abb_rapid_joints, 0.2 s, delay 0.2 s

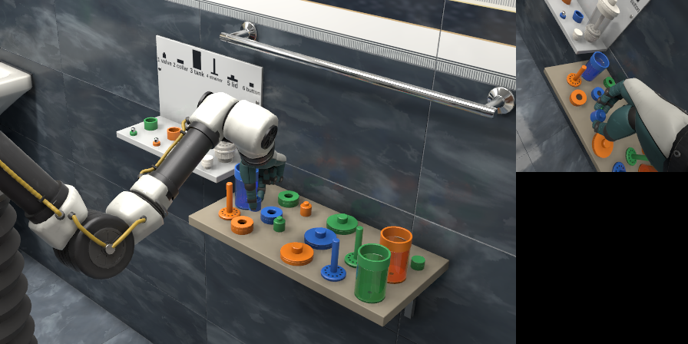R joints 25 20 97 37 -86 -25, 543 -285 110, 1 0 -100, 86 51 1, 17, tips 14 30 124, 24 61 125, 6 63 125, -10 42 56, -22 41 51. Torso joints 357. Base. Camera -316 -1037 760, 67 58 -46, 66 -75 2
MoveAbsJ [25.3,19.5,96.7,37.1,-86.1,-24.5], vmax, fine, tool0;
g_MoveTo 16.8;
Set_thumb [13.8,30.2,124.2];
Set_index [24.2,61.0,125.2];
Set_middle [5.9,63.0,125.1];
Set_ring [-10.1,42.4,56.3];
Set_little [-21.8,41.4,51.1];
Set_torso [356.9];
Set_base [0.0,0.0,0.0];

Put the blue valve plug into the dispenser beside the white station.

MoveAbsJ [25.4,19.6,97.3,36.9,-86.9,-23.6], vmax, fine, tool0;
g_MoveTo 1.5;
Set_thumb [16.3,45.5,119.9];
Set_index [22.4,53.2,123.3];
Set_middle [6.0,55.1,122.2];
Set_ring [-10.2,42.9,56.2];
Set_little [-21.2,40.9,51.6];
Set_base [0.0,-0.1,0.0];
